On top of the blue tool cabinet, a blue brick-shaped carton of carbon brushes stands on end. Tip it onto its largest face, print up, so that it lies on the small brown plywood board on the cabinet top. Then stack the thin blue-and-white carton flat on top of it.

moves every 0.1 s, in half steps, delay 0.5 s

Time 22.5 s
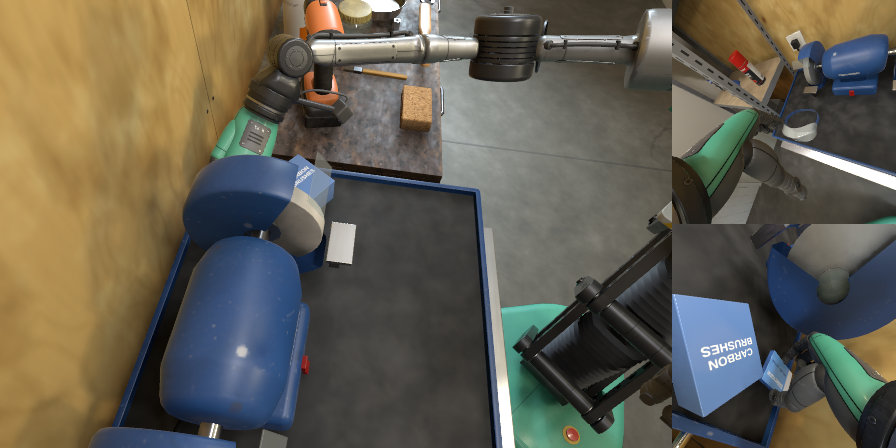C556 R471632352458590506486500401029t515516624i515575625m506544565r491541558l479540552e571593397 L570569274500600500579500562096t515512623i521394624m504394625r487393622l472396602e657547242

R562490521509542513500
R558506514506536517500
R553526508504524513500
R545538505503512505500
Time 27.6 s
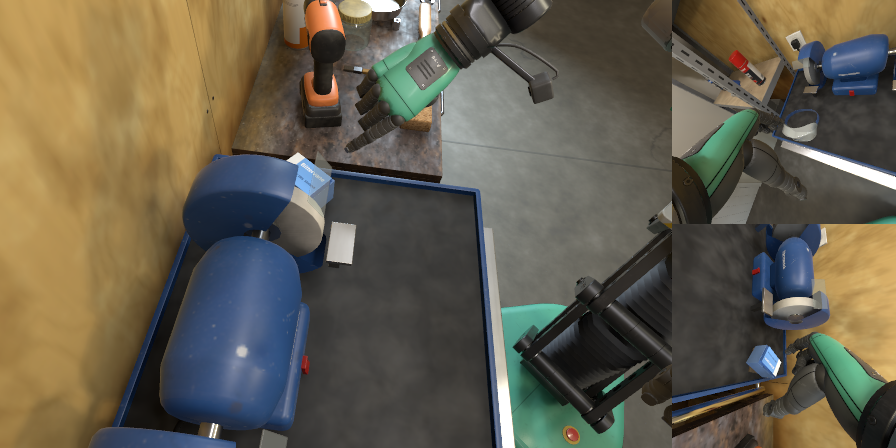C556 R522605360466589531433500425059t515496624i515598626m506543574r490540566l479539559e600565435 L570569274500600500579500562096t515512623i521394624m504394625r487393622l472396602e657547242

hold
hold
hold
hold
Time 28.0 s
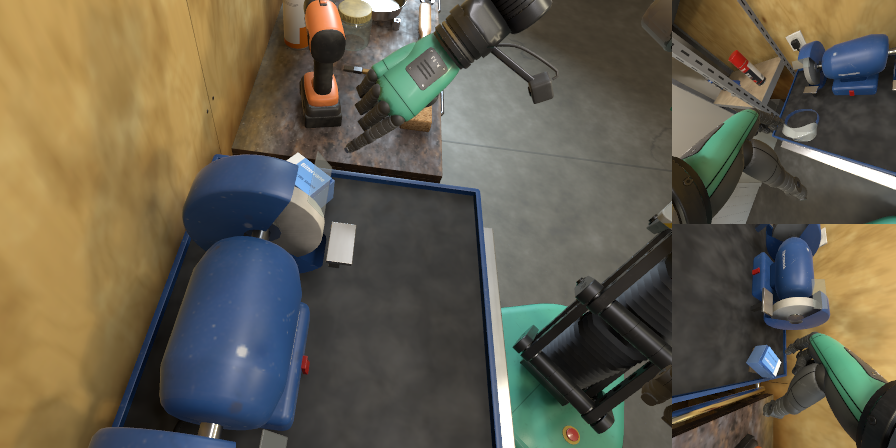C556 R522605360466589531433500425059t515496624i515598626m506543574r490540566l478539559e600565435 L570568274500600500579500562096t515512623i521394624m504394625r487393622l472396602e657547242

done
